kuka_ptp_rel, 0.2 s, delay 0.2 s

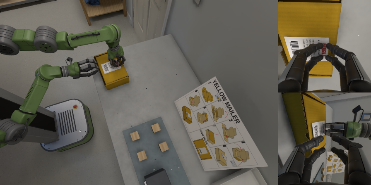R joints -49 -36 55 84 -34 -66 73, 509 44 136, 93 7 -37, 37 3 93, 19, tips 18 -9 147, 18 26 147, -18 26 147, -18 -5 148. L joints -13 38 35 26 42 -122 -121, 651 68 90, 1 0 -100, 100 7 1, 5, tips 18 11 147, 18 -11 146, -18 -11 147, -18 10 146. Torso joints 691. Base. Camera 586 -469 885, 15 34 -93, 94 -34 3

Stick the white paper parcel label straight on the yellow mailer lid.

R: PTP_REL {A1 2.88, A2 -2.78, A3 0.20, A4 2.38, A5 0.97, A6 2.77, A7 -2.93}
R: GRIP(19.0)
L: PTP_REL {A1 -0.84, A2 -9.70, A3 10.58, A4 2.62, A5 3.70, A6 -5.76, A7 4.54}
L: GRIP(17.0)
L: SET_thumb({thumb_x 0.0, thumb_y -0.2, thumb_z -1.0})
L: SET_index({index_x 0.0, index_y 1.4, index_z -0.7})
L: SET_middle({middle_x 0.0, middle_y 2.0, middle_z 0.0})
L: SET_ring({ring_x 0.0, ring_y -4.5, ring_z -1.4})
